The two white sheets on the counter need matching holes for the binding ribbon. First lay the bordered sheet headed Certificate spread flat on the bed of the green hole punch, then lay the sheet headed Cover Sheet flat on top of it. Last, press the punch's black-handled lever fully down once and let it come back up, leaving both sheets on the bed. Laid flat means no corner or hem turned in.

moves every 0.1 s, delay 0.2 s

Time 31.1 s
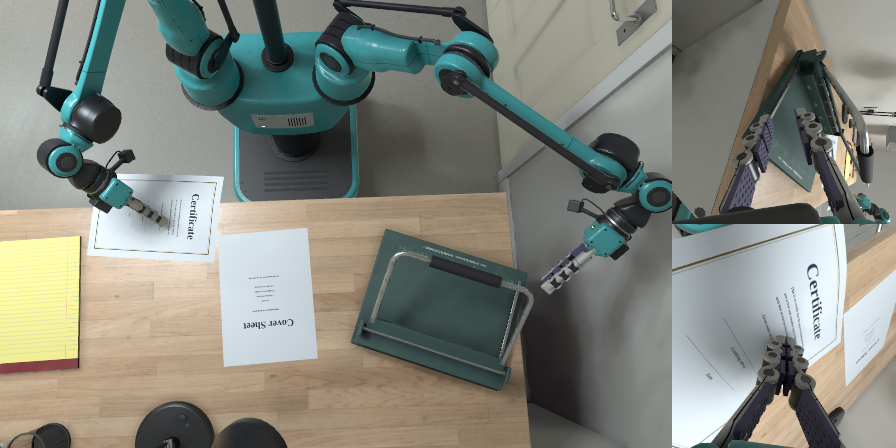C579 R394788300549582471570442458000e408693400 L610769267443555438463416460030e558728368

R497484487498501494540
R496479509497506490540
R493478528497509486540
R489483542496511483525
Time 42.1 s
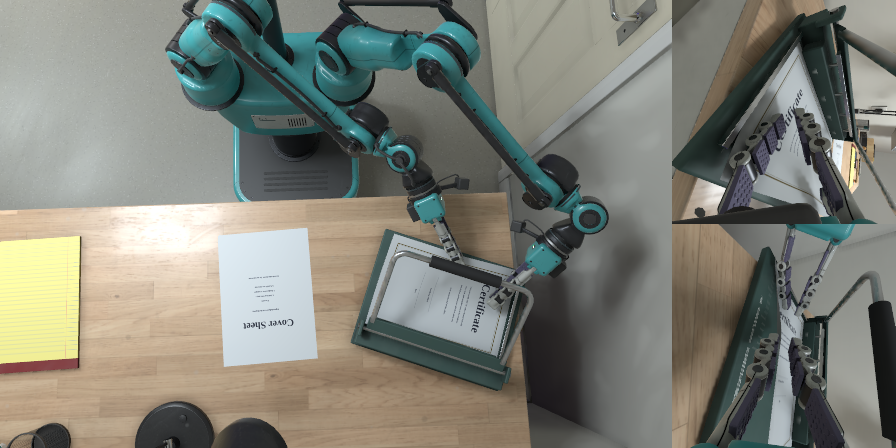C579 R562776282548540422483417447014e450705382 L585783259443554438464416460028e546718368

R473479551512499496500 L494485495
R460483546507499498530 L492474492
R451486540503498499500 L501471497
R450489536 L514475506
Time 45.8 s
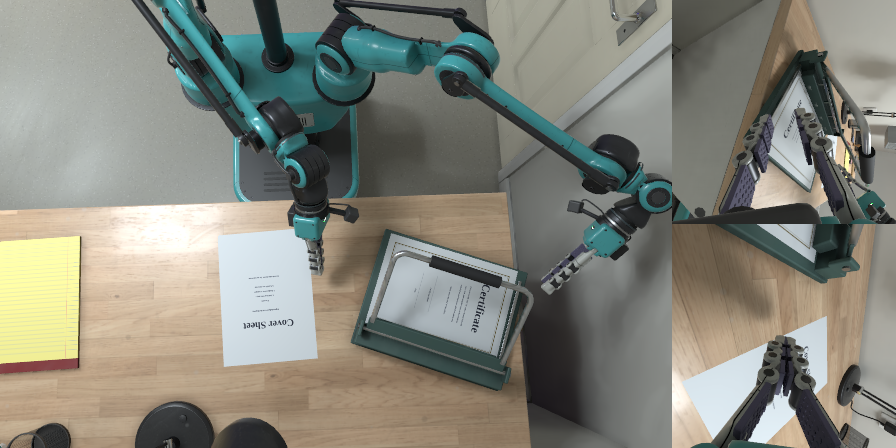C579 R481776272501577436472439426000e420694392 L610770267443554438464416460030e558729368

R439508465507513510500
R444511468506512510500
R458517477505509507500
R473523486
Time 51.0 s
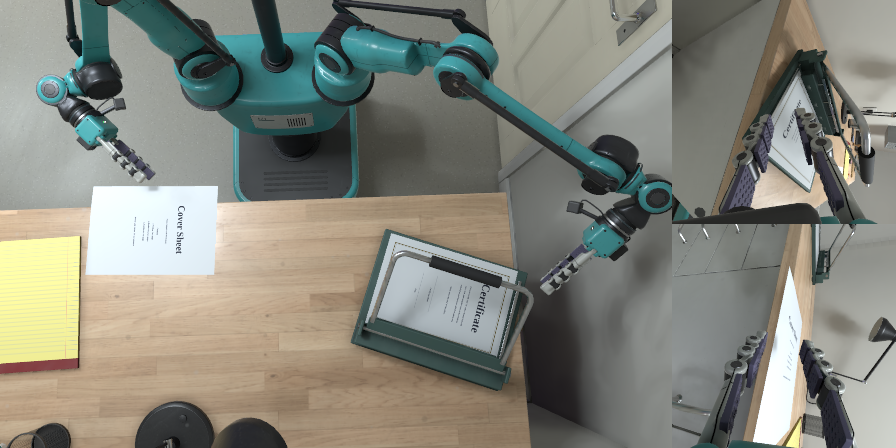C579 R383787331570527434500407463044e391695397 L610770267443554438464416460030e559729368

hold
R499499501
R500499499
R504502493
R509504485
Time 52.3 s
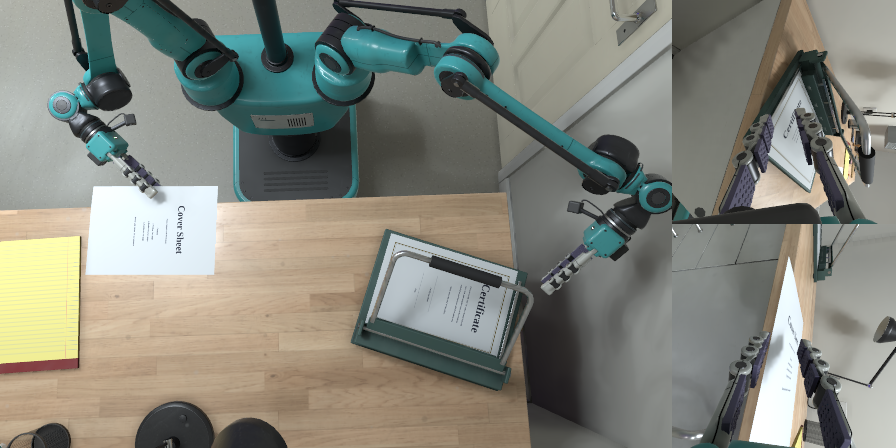C579 R388789322570527434500407462038e391696393 L610770267443554438464416460030e559729368

hold
R499499501
hold
R498496500
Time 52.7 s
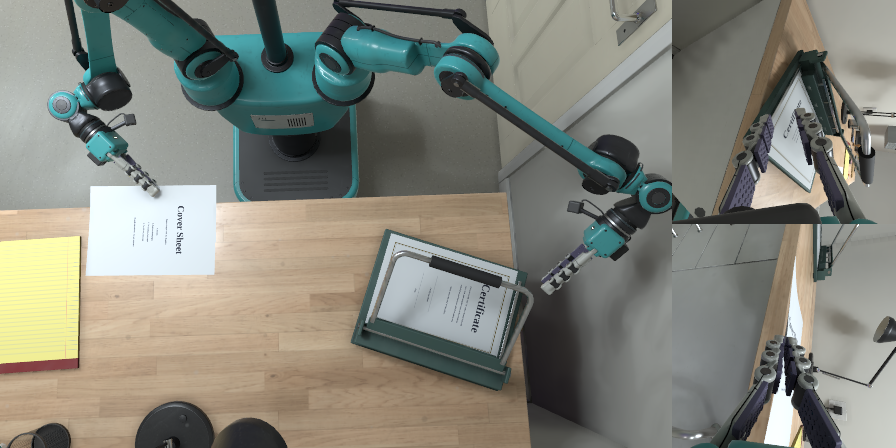C579 R388789322570527434500407462001e391696394 L610770267443554438464416460030e559729368

R498477496505500500500
R498456491511500500500
R501438486516500500500
R503429483517501500500
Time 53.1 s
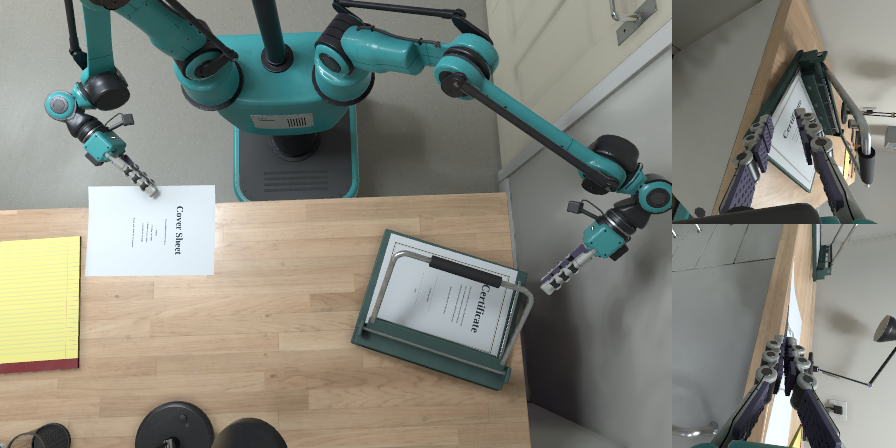C579 R387784320570531435501409458001e399694398 L610770267443554438464416460030e559729368

R505428479516501499500
R507429475515501499500
R510432469513501499500
R513434464512501499500
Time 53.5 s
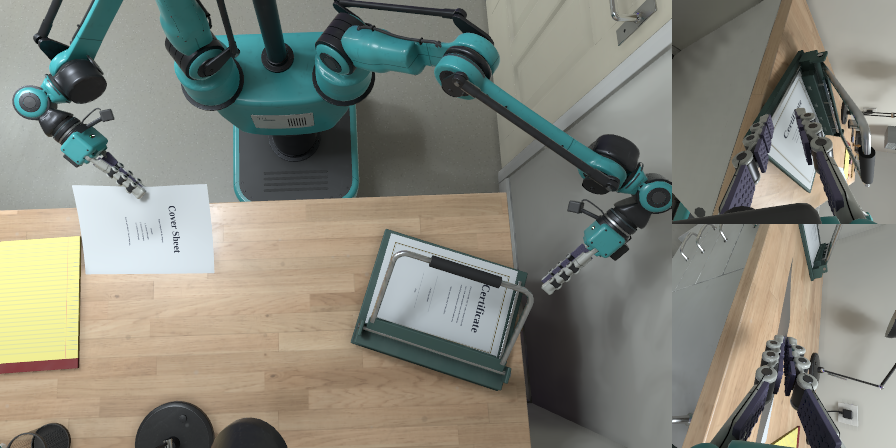C579 R389763314570543442501419441001e418693411 L610770267443554438464416460030e559729368

R517438460510501499500
R521443459509501499500
R528450463508501499500
R535457469506502499500
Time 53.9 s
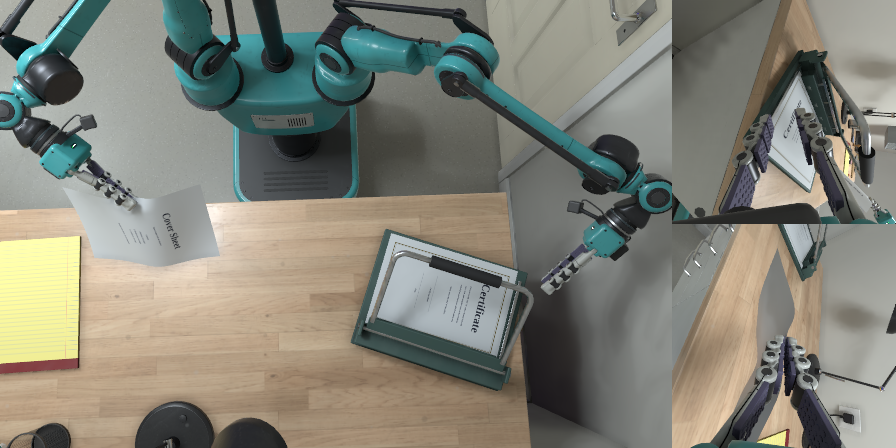C579 R394743302569550448501428431001e418693414 L610770267443554438464416460030e559729368

R545466479504502499500
R553474487503502499500
R561483496501503499500
R568489503
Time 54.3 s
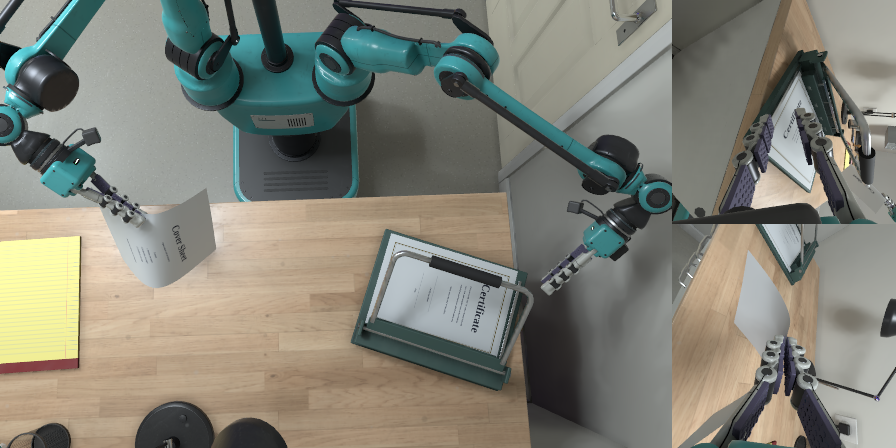C579 R407732293569554451500432426001e418694417 L610770267443554438464416460030e559729368

R572494509499503499500
R575496512499503499500
R575498513499503499500
R576498513499503499500
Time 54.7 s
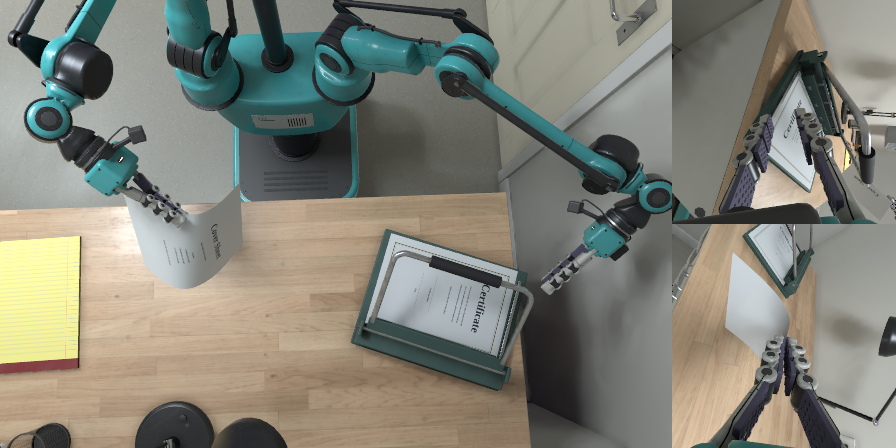C579 R429729295567554449498433426001e419696429 L610770267443554438464416460030e559729368

R576498513499503499500
R577497513498503499500
R577497513
R577497513498503498500
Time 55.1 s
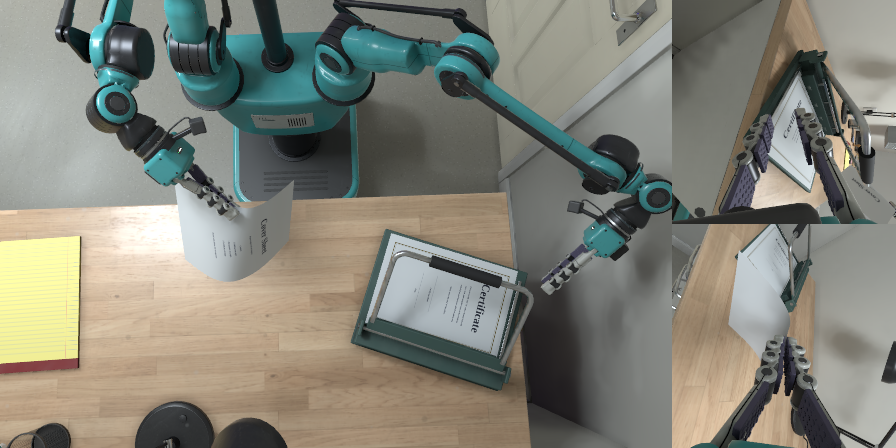C579 R453729298565554446496432426001e411699439 L610770267443554438464416460030e559729368

R577497513
R577498513499503499500
R577497513499502499500
R578497514499502499500
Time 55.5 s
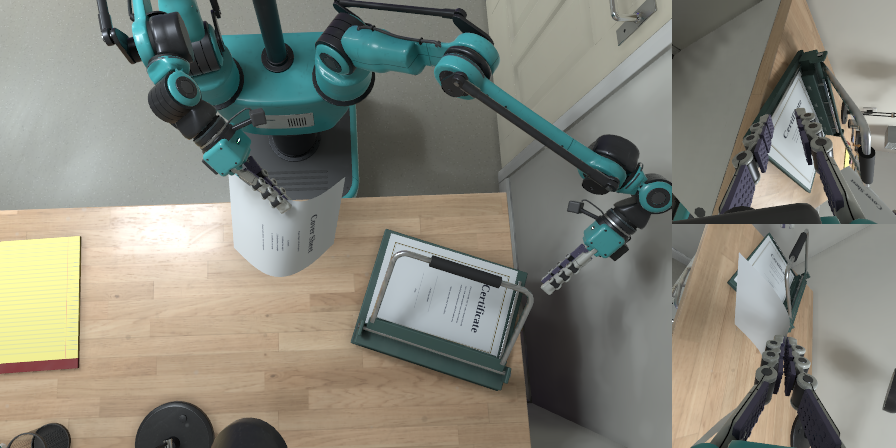C579 R477729302563553444493432427001e399700438 L610770267443554438464416460030e559729368

R578496514499502498500
R579496514499502498500
R579497512499503499500
R579497509499503499500
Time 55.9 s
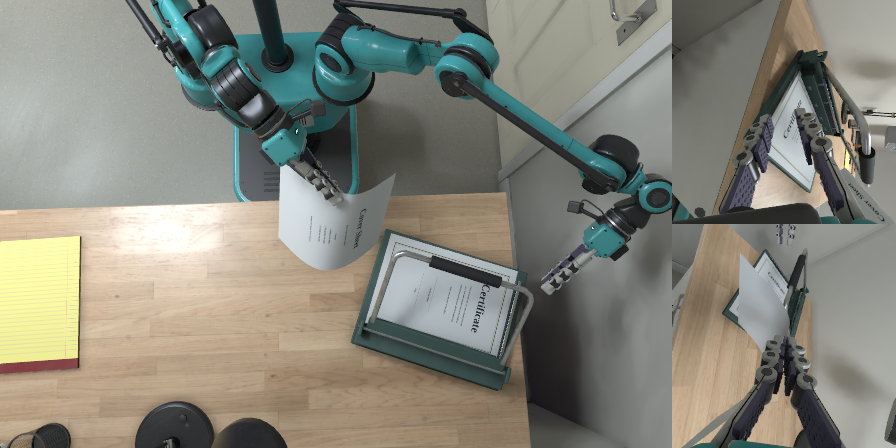C579 R501729305561553441491431428001e394697426 L610770267443554438464416460030e559729368

R578497504499504499500
R577497499499505499500
R576498493499506499500
R576498488500507499500
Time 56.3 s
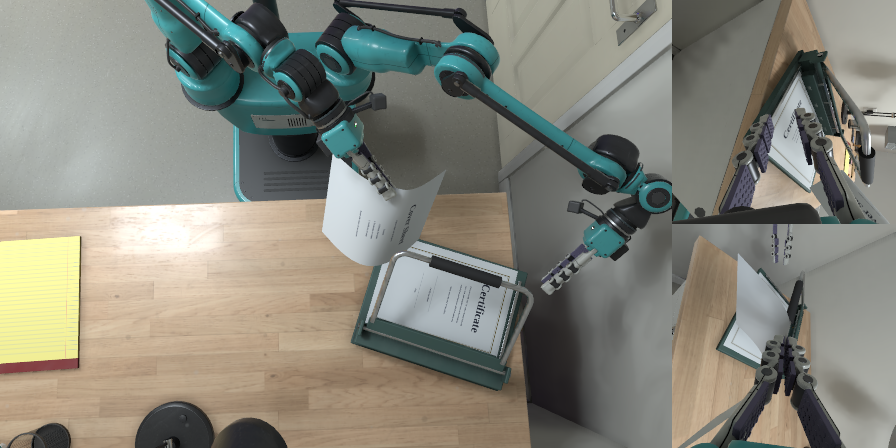C579 R526728307559552438487431429001e403693412 L610770267443554438464416460030e558729368

R575498483500508499500
R574499479499508499500
R568503472497507500500
R560510467495504500500
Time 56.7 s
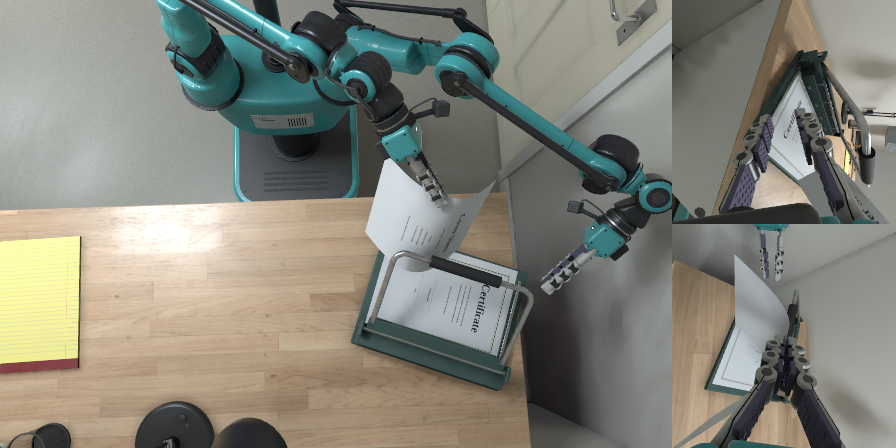C579 R550728302553553434482431430001e423694399 L610770267443554438464416460030e558729368

R541525471494502500500
R521541481
R505554501501500499500
R498561518507500498500
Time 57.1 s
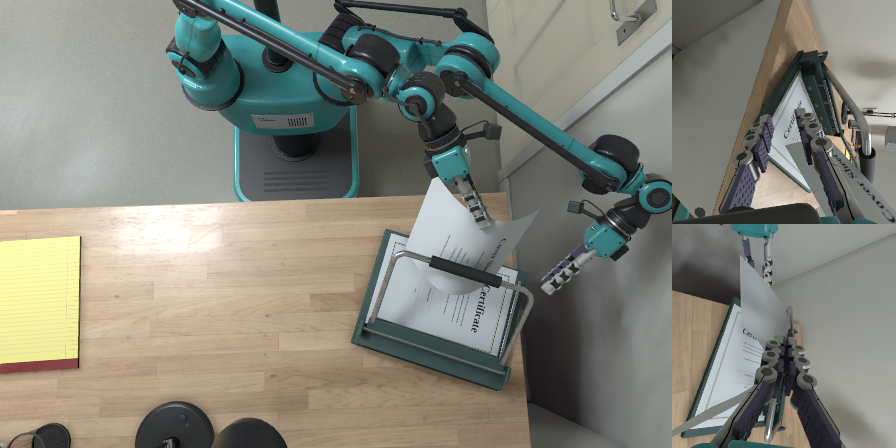C579 R566734292550549429479427435001e439699390 L610770267443554438464416460030e558728368

R496564527510500498500
R497564526509500498500
R497561514503500500500
R496556498497500502500
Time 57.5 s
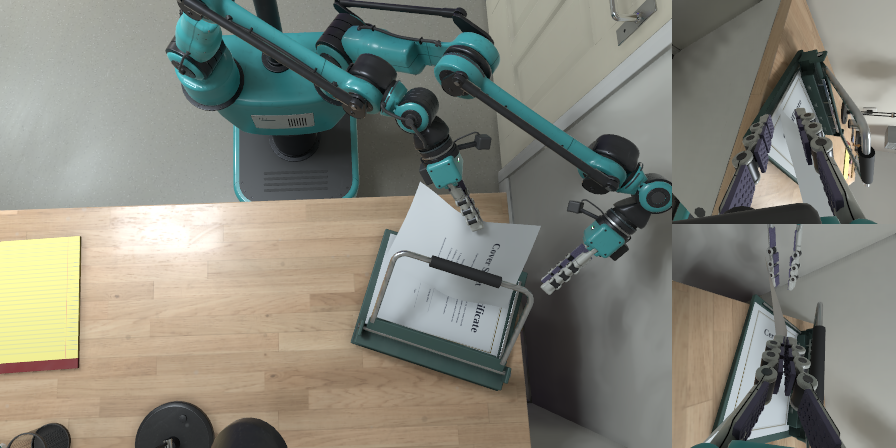C579 R565754298552552432477432430001e440699390 L610770267443554438464416460030e558729368

R495544479491500504500
R493532466488500504500
R494519469490500504500
hold
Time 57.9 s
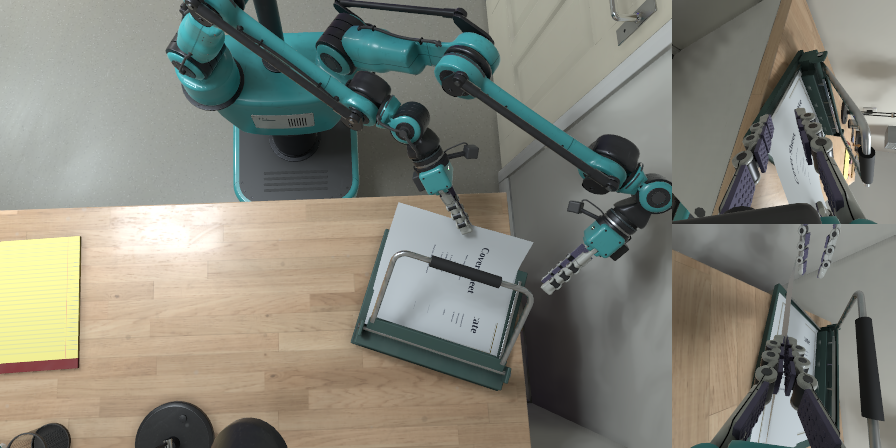C579 R564770294551549429479427435001e445702387 L610770267443554438464416460030e558729368

R497502493
hold
hold
hold
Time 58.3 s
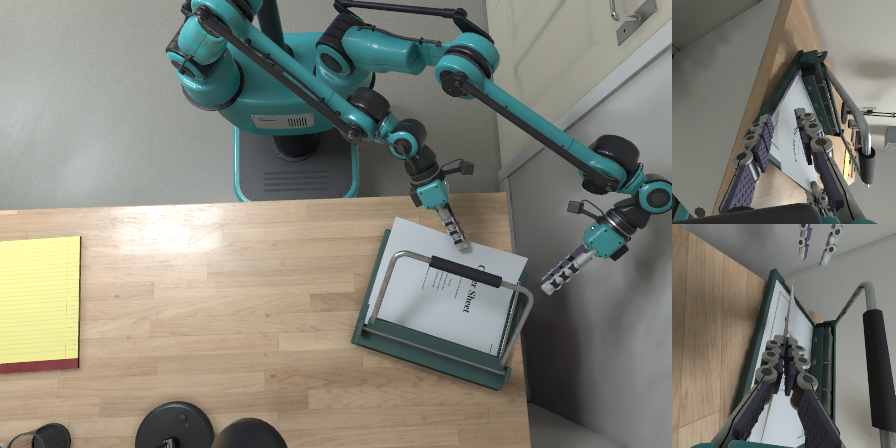C579 R563773289549547427481423439001e447703385 L610770267443554438464416460030e558729368

hold
R497502490494500501500 L482501495
R496507480489501503500 L464504489
R495508476488501503500 L449507484
R495506481490500503500 L443508483
R495504487492500502500 L442508483
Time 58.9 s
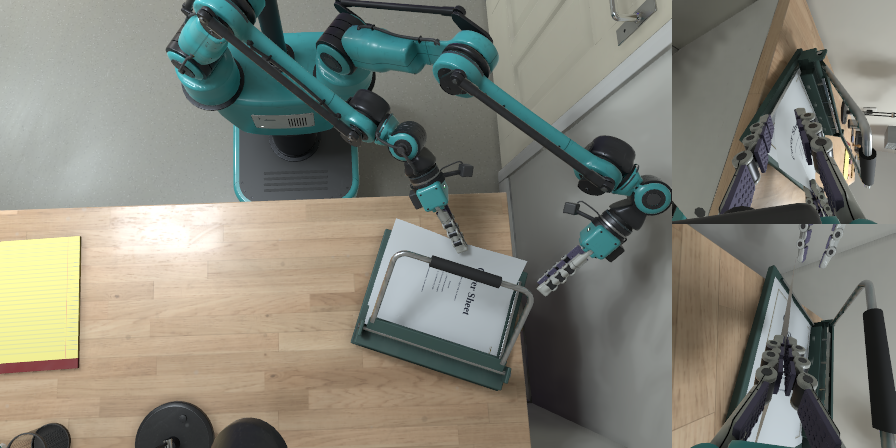C579 R563775285548543424482419444001e450705382 L604771265443554438464416460030e553724369

R495503491493500502500 L445509484
R496502493 L461515487
L479522492
R499499499 L495524500
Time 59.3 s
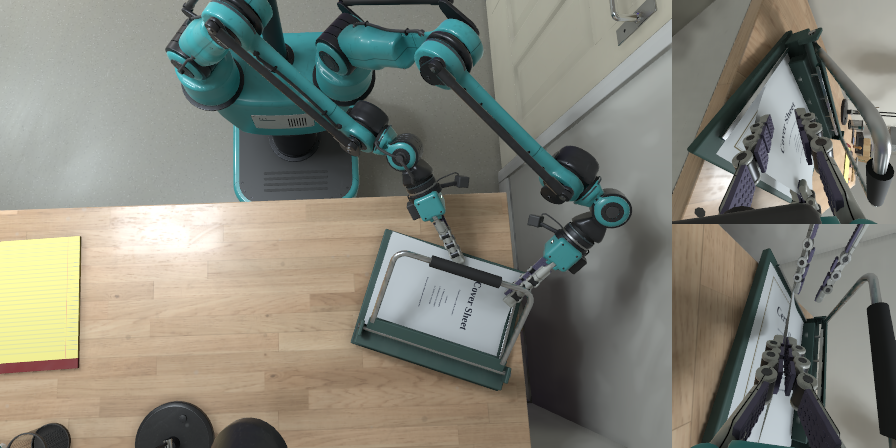C579 R562777281547537420484414451001e452707380 L587774259443554438464416460030e545716369

R500498501499500500513 L504522505
L504514507
R499498502500500500500
L500502502
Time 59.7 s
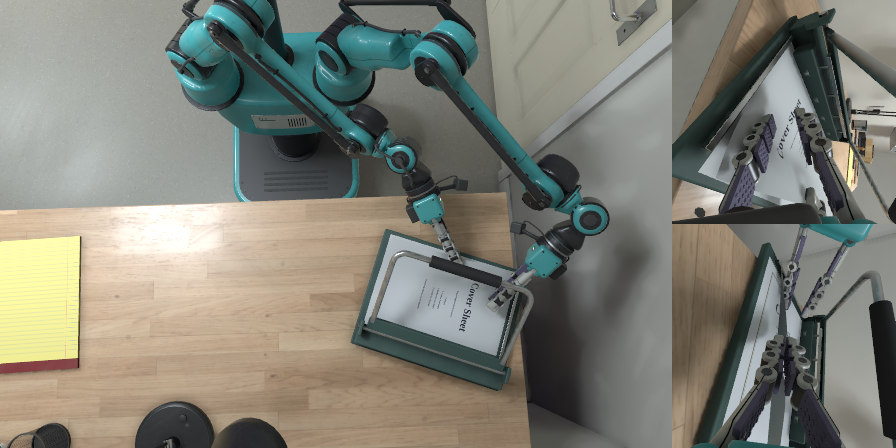C579 R562777280547536419485413452001e452707380 L585782259443554438464416460028e546718368

hold
R499498501
R499497503501500500500
R498492515507500498500
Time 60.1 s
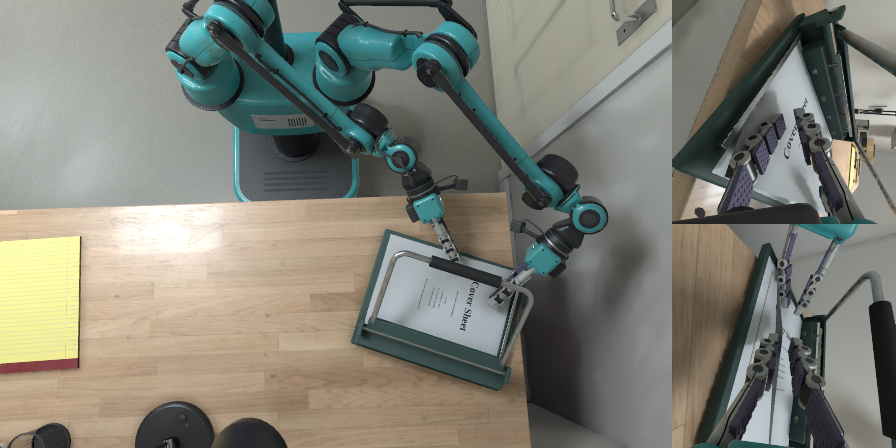C579 R562777280547536419485413452014e452707380 L585783259443554438464416460028e546718367

R497487530514500495500
R492480545518500494500
R485477553518500494515 L498495500
R472479551513499496500 L494485496
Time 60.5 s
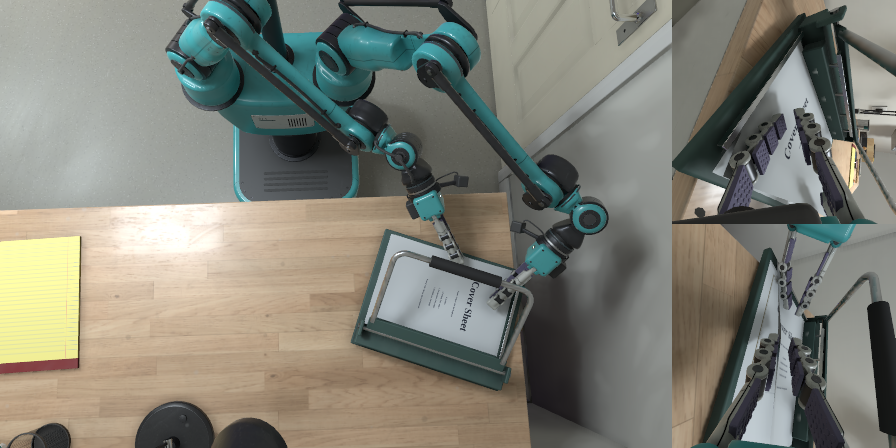C579 R561775285548541423482418445014e448704384 L585783259443554438464416460028e546718368

R460483546508499497530 L492473494501500499500
R451487540 L502467510501503495500
R448487536501498499535 L516466532501506490500
R450484529499499501500 L528468549501509487500
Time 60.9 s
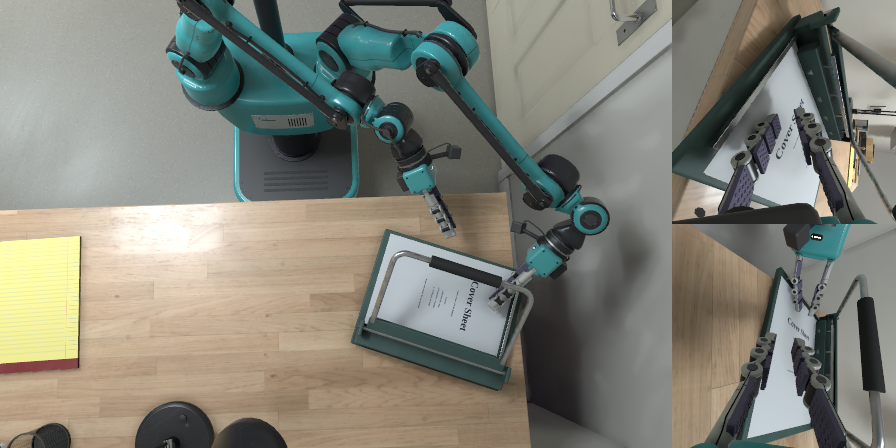C579 R553769300551550429479428434042e433696393 L584779258443554439463416460029e544717368

R453479521497500501536 L530468554501511485496
R455475513496501501500 L522467548502512484500
R456473509496501501537 L511465539502513482490
R457472508496501501500 L497462528502514481500
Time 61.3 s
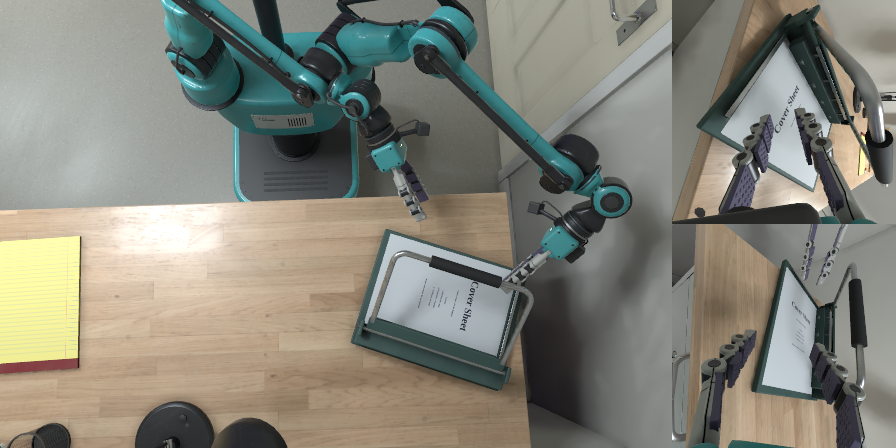C579 R538764309551549430480427435088e418693402 L592769272445563444449423463028e544713374

R459474507496501501500 L486460519502515480494
R470480505497501501500 L478459511502516479500
R482488503 L474458507502516478494
L472458505502516478500
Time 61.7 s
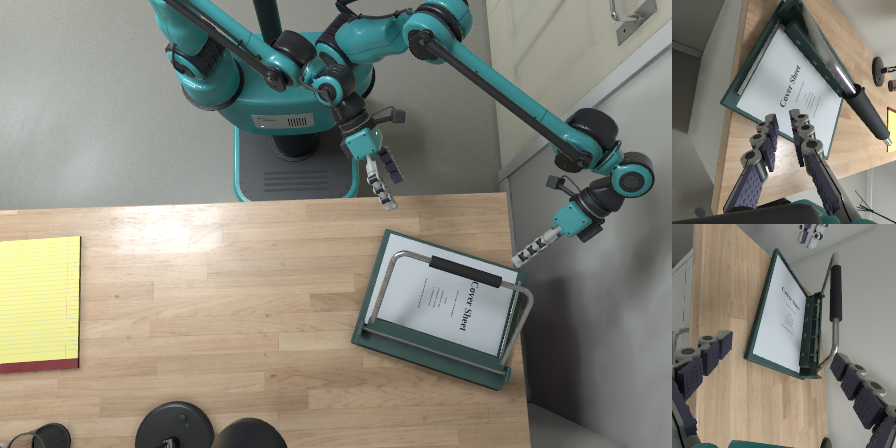C579 R524756311550547427480424438115e405693409 L592758280452574454429436471014e538708378

L471458504502516478500
L469460502502516479500
L467464499502516478493
L462472492502516478500
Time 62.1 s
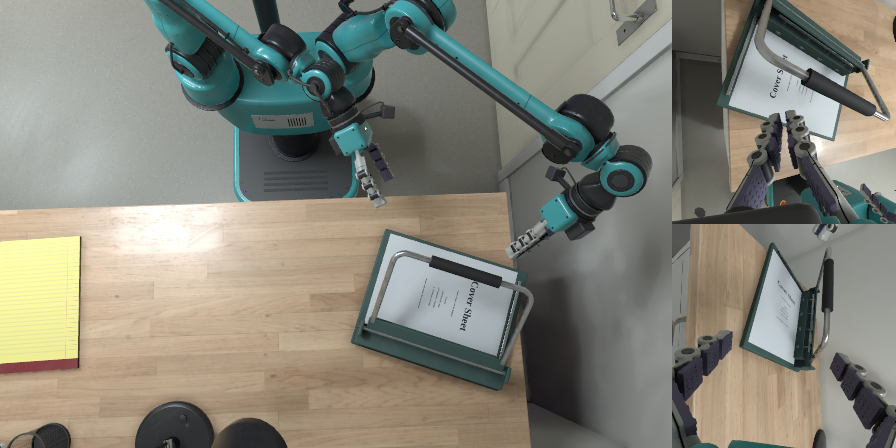C579 R522755312549546427480424439115e403693410 L583745281464586463412456483007e529703380

L458480486502516478500
L453490478502515479500
L452497474502515480500
L463500479501511485500
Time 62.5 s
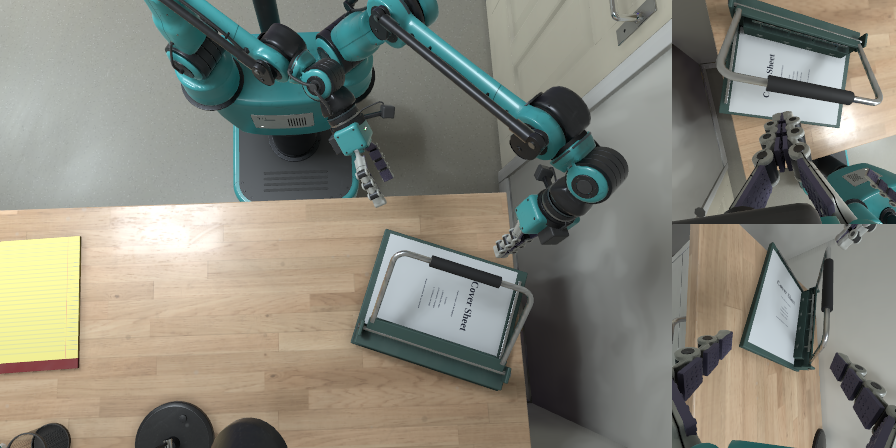C579 R522755312549546426480424439115e403693410 L572737279479593471402478499000e521700380

L477500488
L491499496
hold
L499498501500500500500
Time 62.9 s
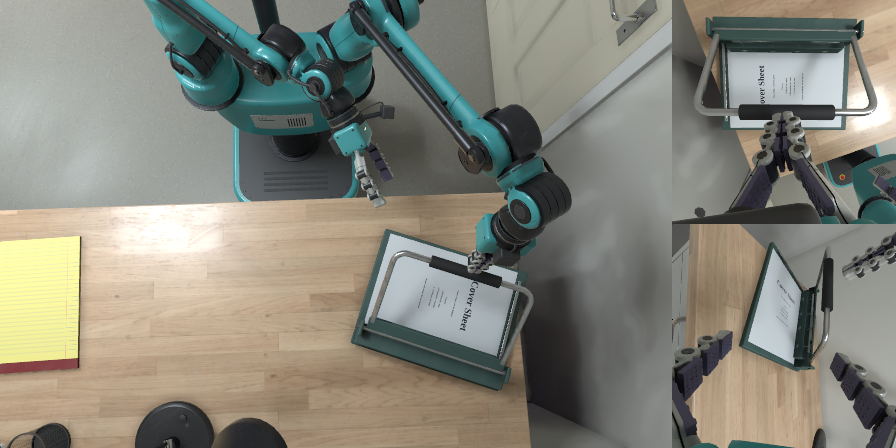C579 R522755312549546426480424439115e403693410 L561738272491596474401494510000e516699380

R499499501
L498500501
L498509501
L499520502
L500529506503500499500
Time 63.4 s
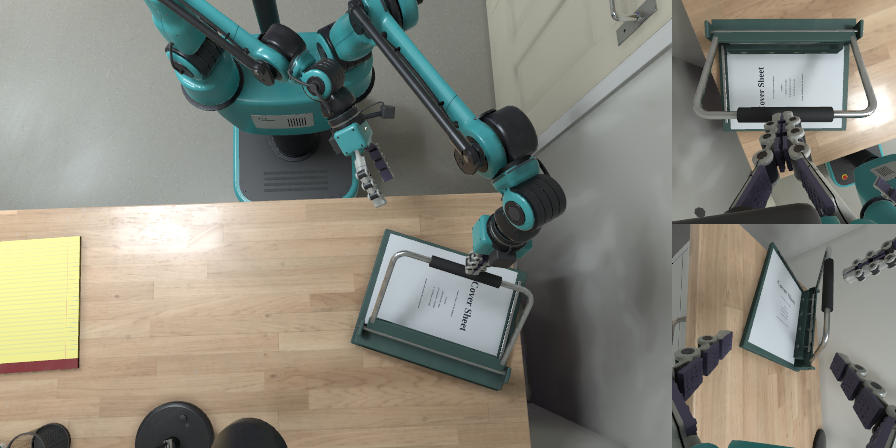C579 R522755312549546426480424439115e403693410 L561738272491596474401494510000e516699380

L502534510506500498500
L502538513509500497500
L502542511510500497500
L501544508510500497500
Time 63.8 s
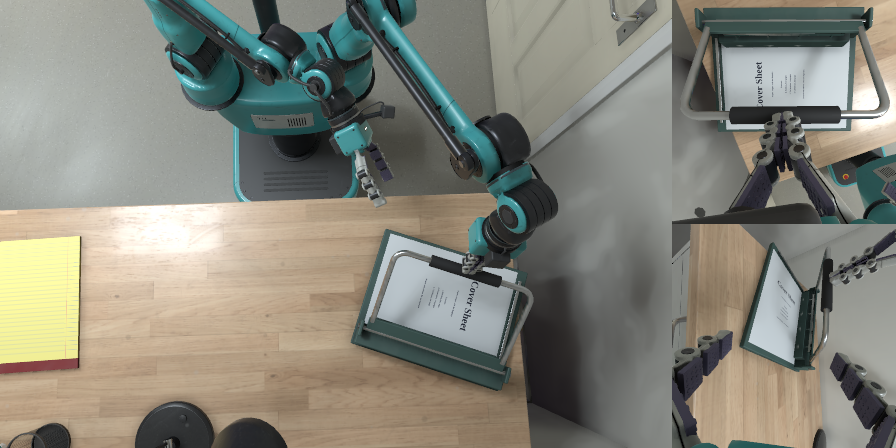C579 R522755312549546427480424439115e403693410 L561747274492597477401495510000e515699382

L500544504510500497500
L499542501508500497500
L498538499506500498500
L498531498
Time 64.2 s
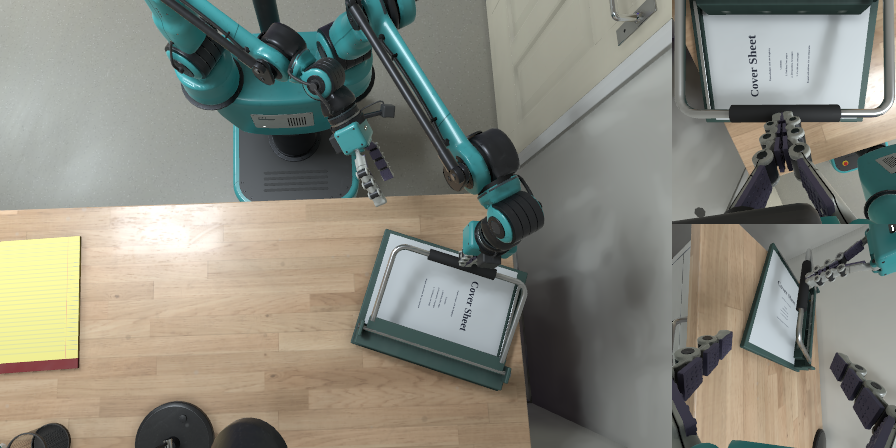C579 R522755312549546426480424439115e404693410 L562759278496599488400497509000e515699379

hold
hold
hold
L498509497
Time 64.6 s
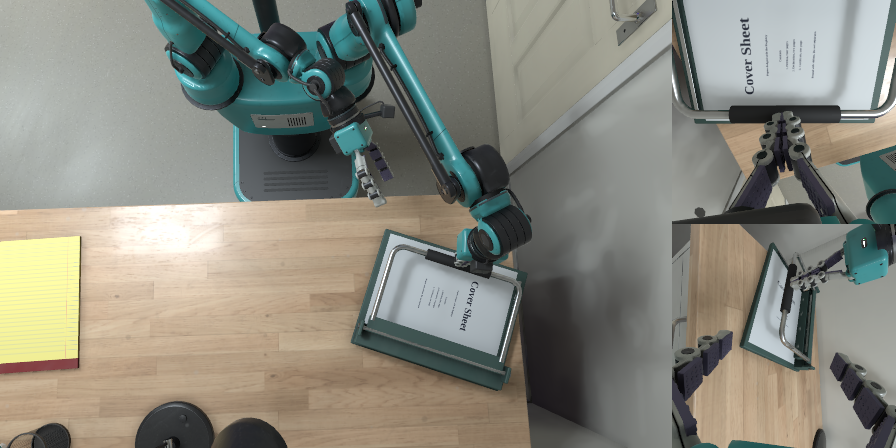C579 R522755312549546426480424439115e404693410 L562766278498600492400498509000e516700378

hold
L498506497
L498493497498500501500
L498476496495501502500
L497459494491500503500
L496449492488500504500
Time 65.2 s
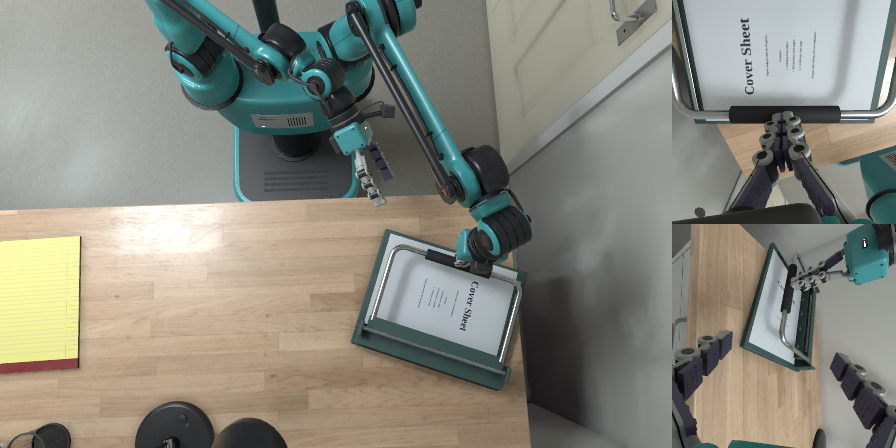C579 R522755312549546427480424439115e404693410 L562764277497600491400498509000e516700379

L495448488487500504500
L495449487488500503500
L496448490491500502500
L498446496495500501540
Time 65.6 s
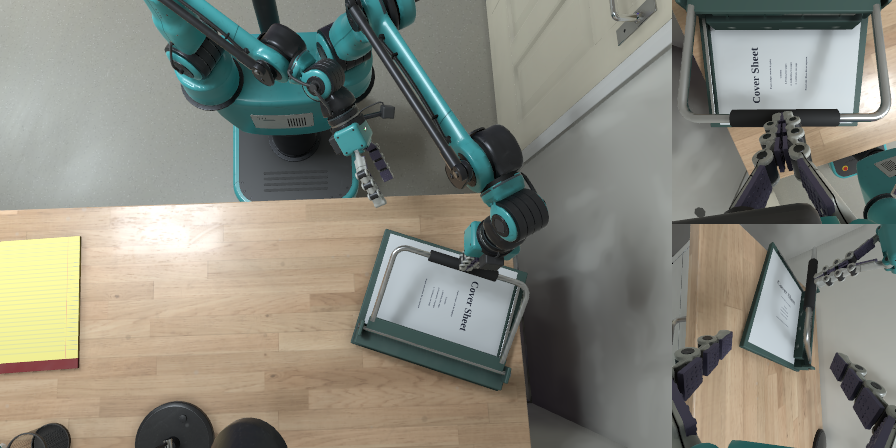C579 R522755312549546426480424439115e403693410 L561748274493597478401495510000e515699381

L506447508497500501540
L515450521499500501540
L526460535499500500540
L534471545499500500540
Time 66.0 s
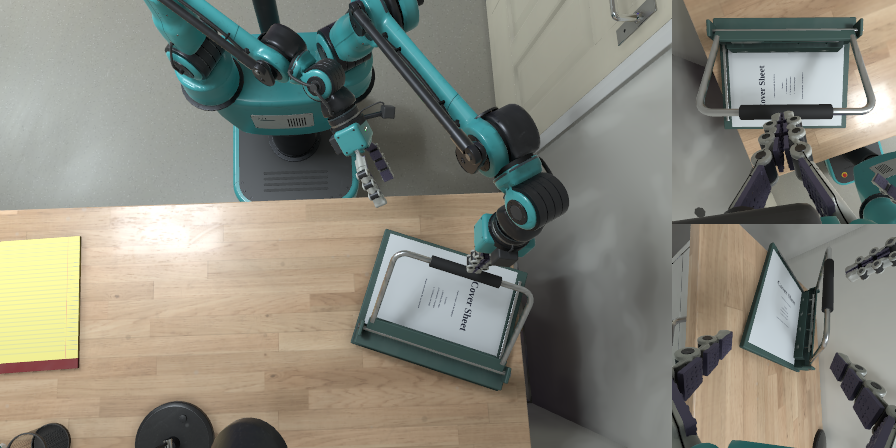C579 R522755312550546427480424439115e403693410 L563733274491596474401494510019e517700379

L538479551499500500540
L538483551500500500540
L527488539500500500540
L515493523500500500535
